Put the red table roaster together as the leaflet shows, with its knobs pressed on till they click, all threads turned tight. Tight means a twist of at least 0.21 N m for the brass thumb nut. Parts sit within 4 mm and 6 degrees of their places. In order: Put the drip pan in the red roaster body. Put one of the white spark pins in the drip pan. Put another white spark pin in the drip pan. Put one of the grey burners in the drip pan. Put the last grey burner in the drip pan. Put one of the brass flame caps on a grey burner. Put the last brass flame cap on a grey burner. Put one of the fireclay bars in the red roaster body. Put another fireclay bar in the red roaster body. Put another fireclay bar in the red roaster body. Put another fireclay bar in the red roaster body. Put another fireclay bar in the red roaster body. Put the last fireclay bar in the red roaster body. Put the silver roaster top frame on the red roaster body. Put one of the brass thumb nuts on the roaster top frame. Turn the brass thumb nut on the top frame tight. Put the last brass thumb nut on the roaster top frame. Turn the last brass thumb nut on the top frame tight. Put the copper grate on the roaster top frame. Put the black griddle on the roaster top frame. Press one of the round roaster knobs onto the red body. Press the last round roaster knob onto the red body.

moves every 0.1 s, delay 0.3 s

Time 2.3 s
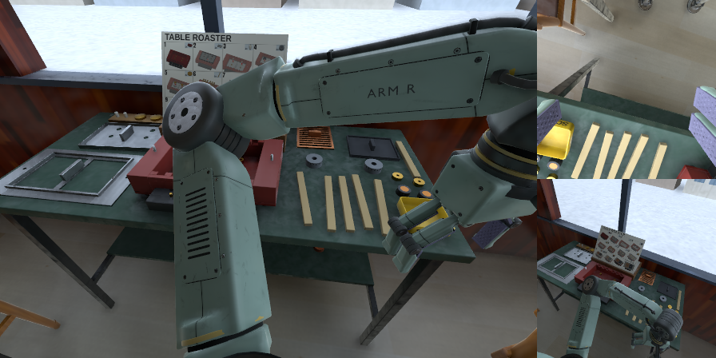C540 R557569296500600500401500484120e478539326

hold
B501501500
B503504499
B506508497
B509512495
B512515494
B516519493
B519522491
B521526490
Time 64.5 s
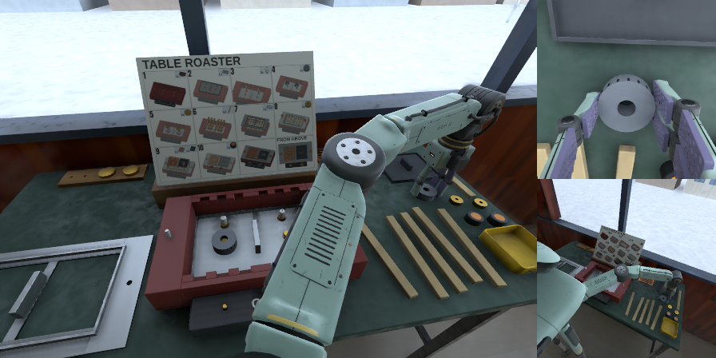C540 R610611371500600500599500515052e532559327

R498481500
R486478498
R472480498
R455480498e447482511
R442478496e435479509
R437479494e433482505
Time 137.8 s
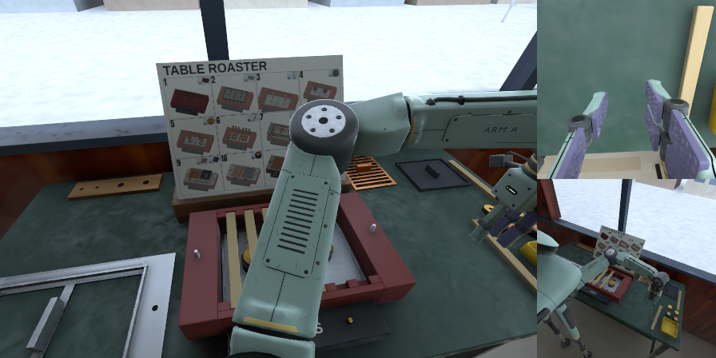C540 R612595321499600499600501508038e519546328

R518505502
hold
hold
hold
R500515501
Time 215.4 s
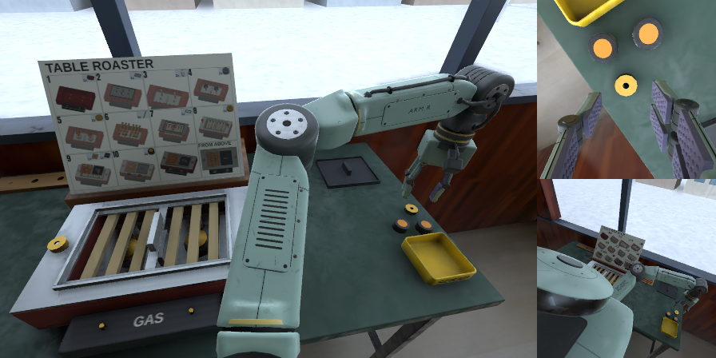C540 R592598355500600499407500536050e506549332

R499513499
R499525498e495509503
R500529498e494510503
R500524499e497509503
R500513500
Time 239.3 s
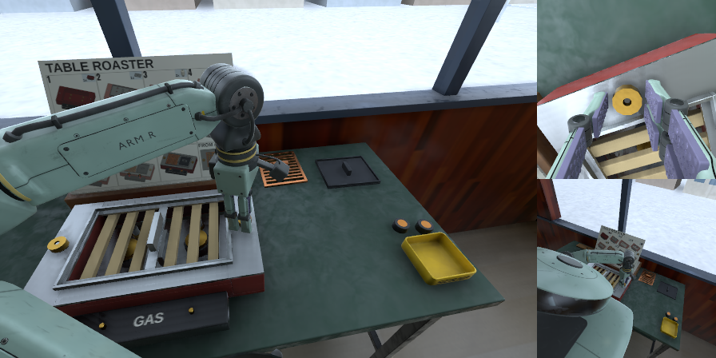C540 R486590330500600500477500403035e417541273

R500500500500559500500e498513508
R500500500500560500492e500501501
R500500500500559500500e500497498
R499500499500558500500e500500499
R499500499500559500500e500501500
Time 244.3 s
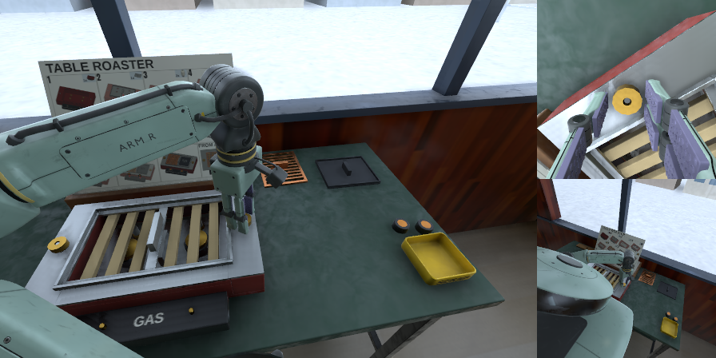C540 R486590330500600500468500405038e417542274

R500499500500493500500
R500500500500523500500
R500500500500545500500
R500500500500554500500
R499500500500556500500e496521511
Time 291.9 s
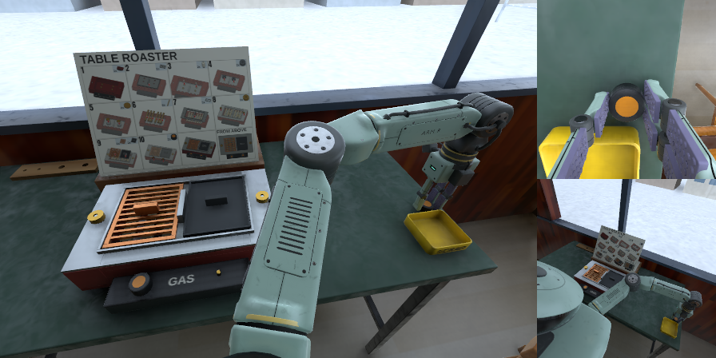C540 R604611358501600500599499516035e517556332

hold
hold
hold
hold
R500489500
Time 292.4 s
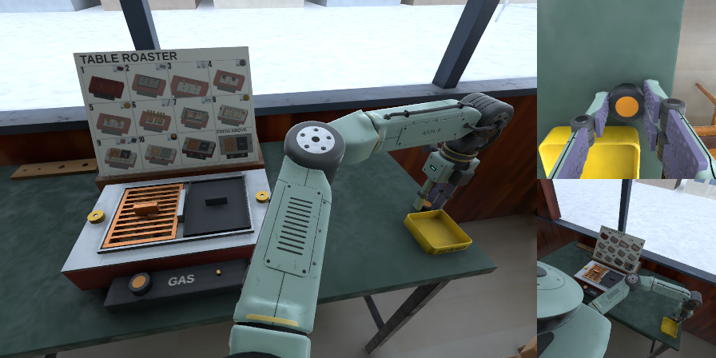C540 R604611358501600500599499516034e517556332

R499477500
R495467498
R487464494500500501500e490479496
R469470486e468478499
R452478479e447481501
R442487475e437487500
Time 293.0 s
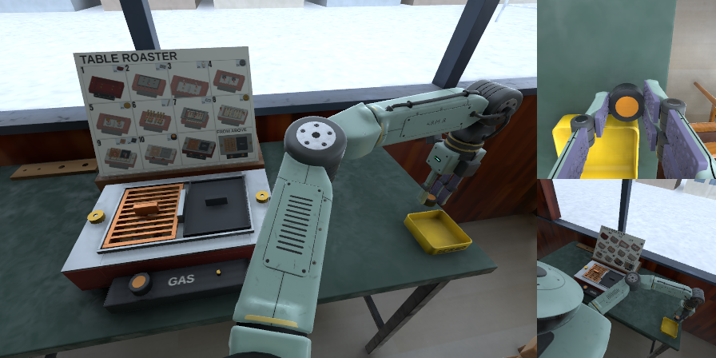C540 R603603358501600500599499516034e517553331

R439491473e436490496
R439494473e437493492
R440495473e439495488
R440495473e440497484
R439495473e441498479
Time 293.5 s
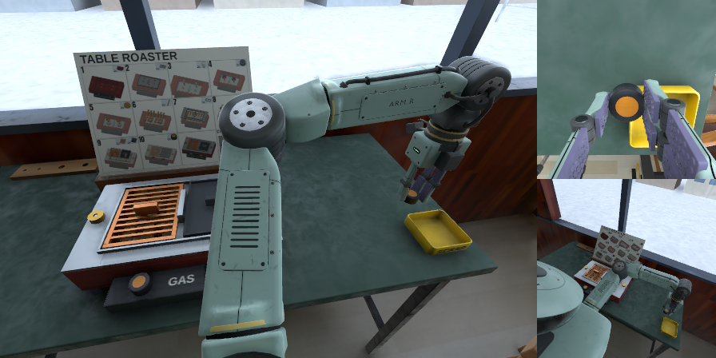C540 R578592347501600501599499516034e490543330

R439495473e441502475
R439496473e443506472
R441496473e445509469
R439495472e445510463
R439495473e447514459
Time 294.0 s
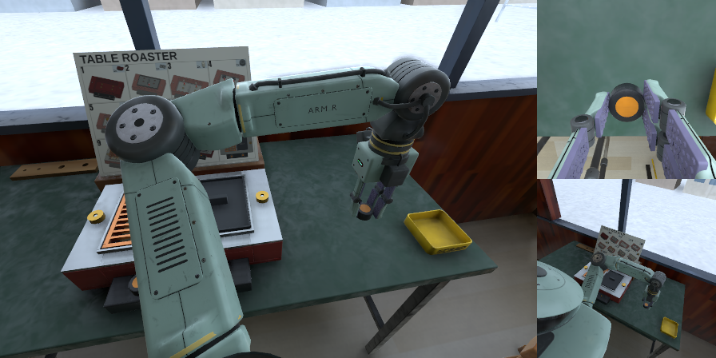C540 R546589333501600501599499516034e457542320

R440495474e451515454
R440495473e453507441
R440495473e457501429
R439497473e461501419
R440500473e470504415
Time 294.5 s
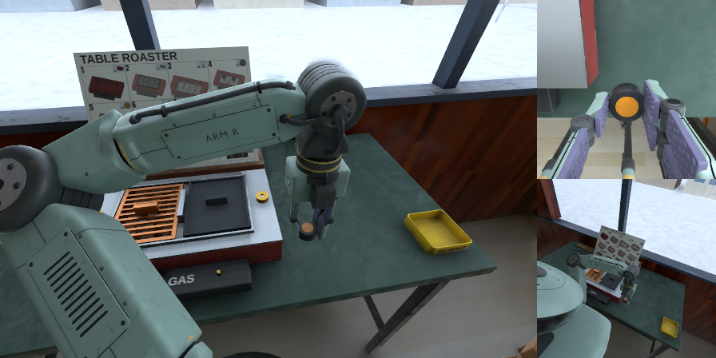C540 R514586319501600501599499516034e428548300

R447507476e479503416
R457515481e491499425
R472522488e496503450
R489524495e496511481
R498516499e497508496
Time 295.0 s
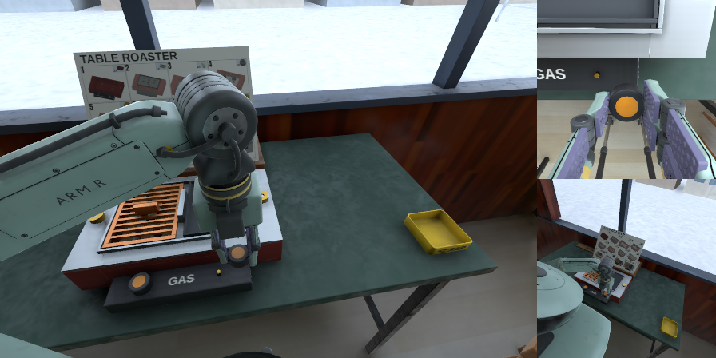C540 R483586305501600500599499516034e410550259

R500506500
R500500500501500500500
hold
hold
R500501502
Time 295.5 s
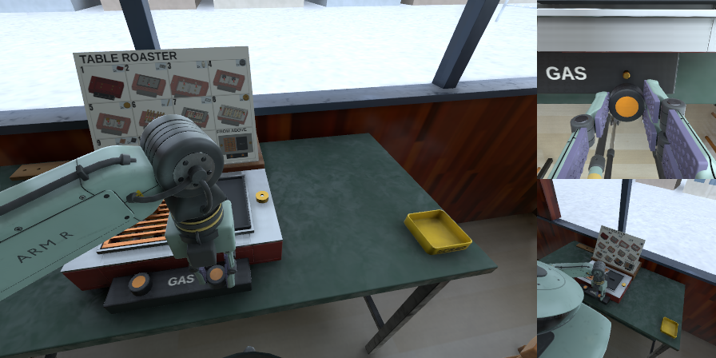C540 R476595302500600499599500516034e408553245

R499502505
R499502506
R499502505
R499502505
R499502505
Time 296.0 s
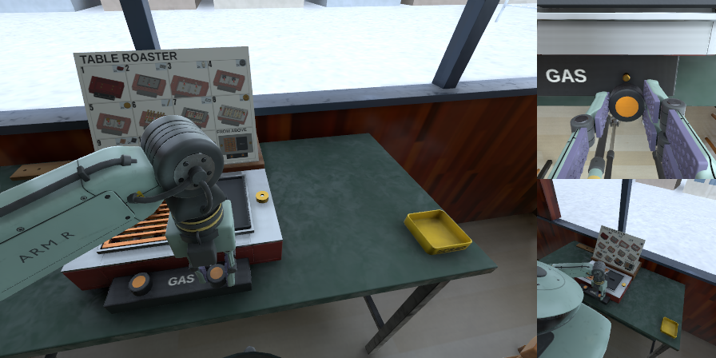C540 R476596303500600500599500516034e408553246

R499502505
R499503505
R499503504
R499503503
R499503502
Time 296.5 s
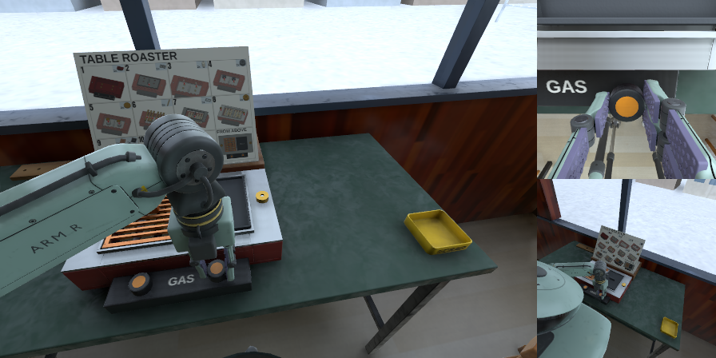C540 R475597306500600500599500516034e408554248

R500502501
R500502500e500498498
R500503500e500499498
R500504500e499501498
R500505500
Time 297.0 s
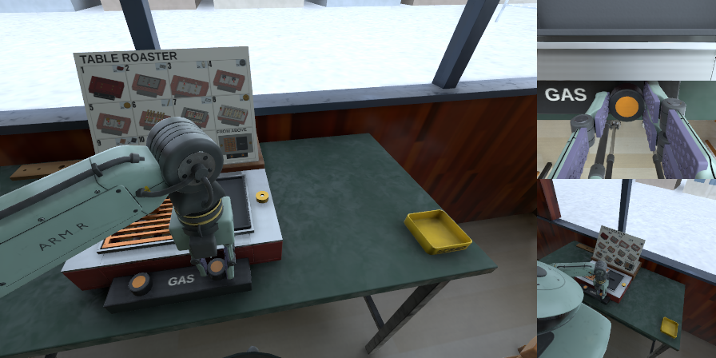C540 R475598307500600500599500516034e408555249

R500504500
R500504500
R500503500
hold
hold
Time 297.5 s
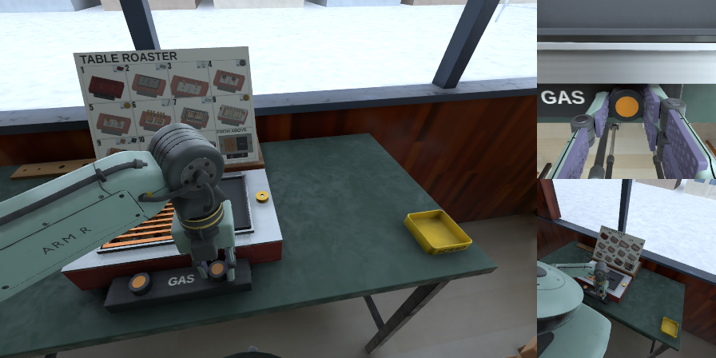C540 R475601307500600500599500516034e408555249

R500504500
R500506500
R500508500
R500510500
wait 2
R500507500
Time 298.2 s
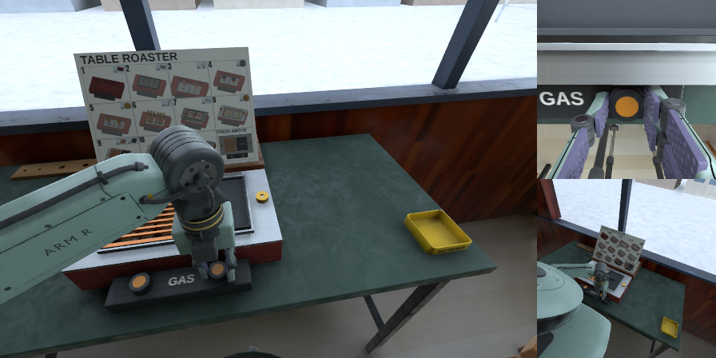C540 R475601308500600500599500516034e408556249

R500504500
R500501500
R500499500
R500498500
hold
hold
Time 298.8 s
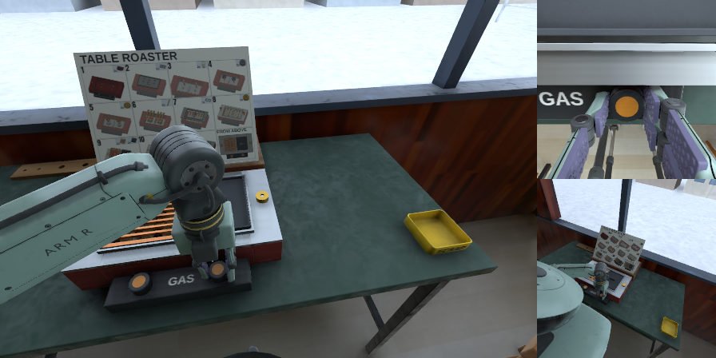C540 R475601307500600500599500516034e408556249

R500500500
hold
hold
hold
R500500500500500500514
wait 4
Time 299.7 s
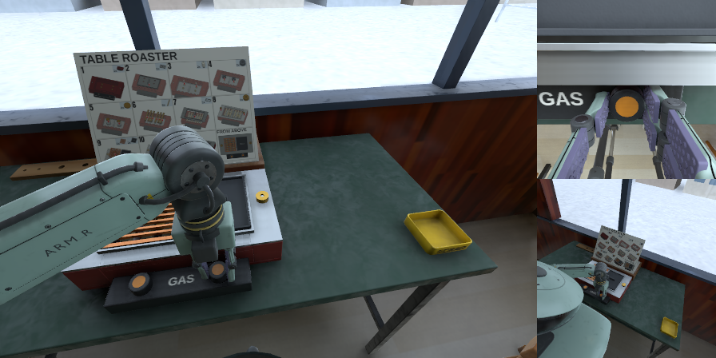C540 R475601307500600500599500516035e407556249

hold
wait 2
R500488500
R499475501500500500540
R493462505500500501540e505482500
R486454510500500501540e506480500
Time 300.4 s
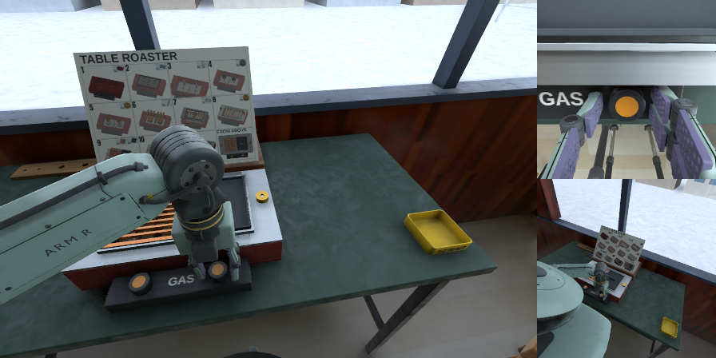C540 R475601307500600500599500516048e408556249

R482447513500500500540e507480503
R481444514499500500540e507479506
R484454512e507481507
R488466509e506485506
R493482505e503492503
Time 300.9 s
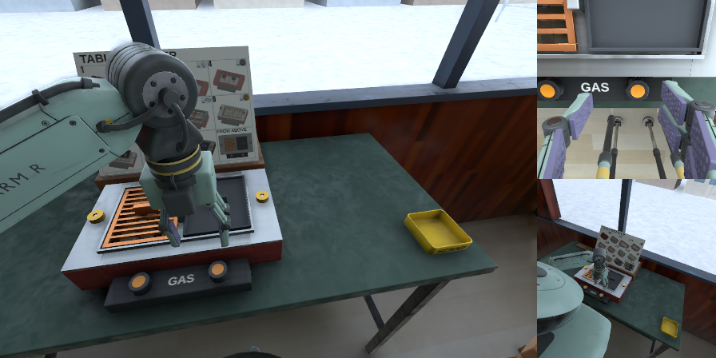C540 R469577312500600501599500516073e410548250

hold
hold
hold
hold
hold
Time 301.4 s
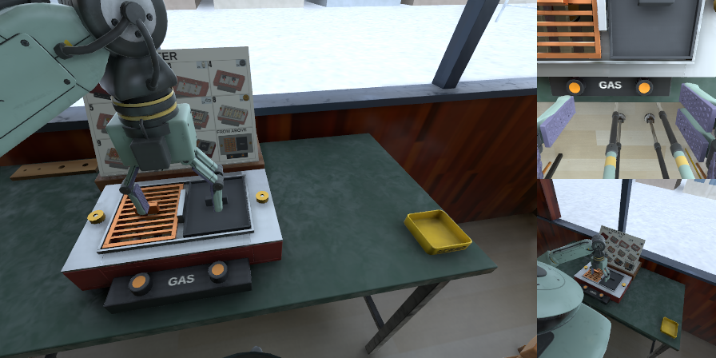C540 R465565315500600500599500516100e412542252

hold
hold
hold
hold
hold
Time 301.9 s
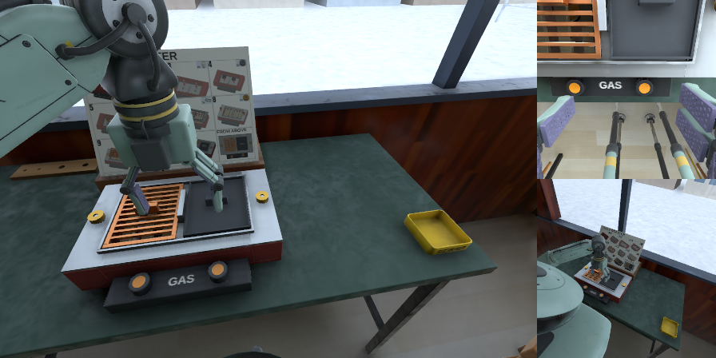C540 R465565315500600500599500516100e412542252

hold
hold
hold
hold
hold
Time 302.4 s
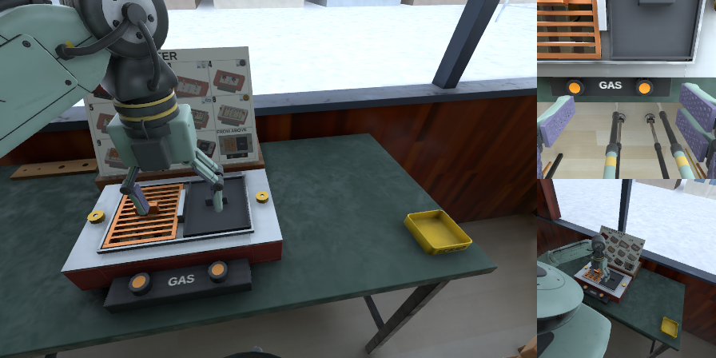C540 R465565315500600500599500516100e412542252

done
